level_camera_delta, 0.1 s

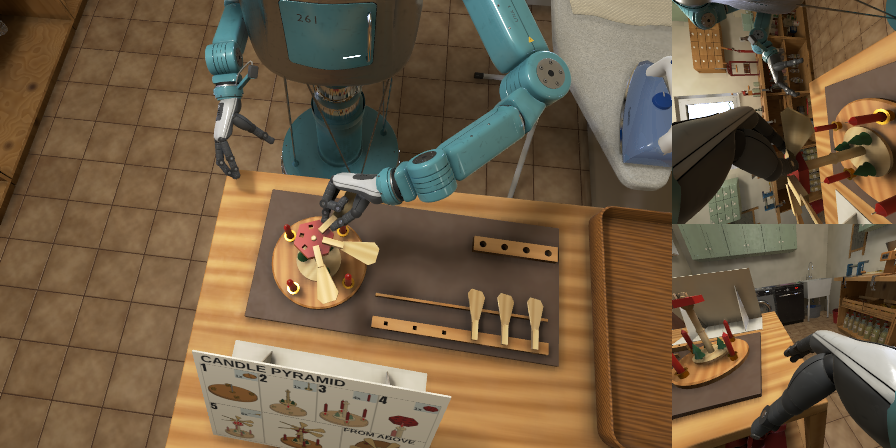R -221 948 500, 56 66 -50, -64 -4 -77, 96, tips 15 -12 123, 21 106 124, 4 106 125. L -34 823 296, -50 69 -52, 75 5 -66, 1, tips 15 -35 124, 16 -57 126, 7 -45 63. Base. Camera 1034, -3 94 33, 100 3 0

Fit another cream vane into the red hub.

R500500500 L504500495500519500499t502487496i502514495m500500500
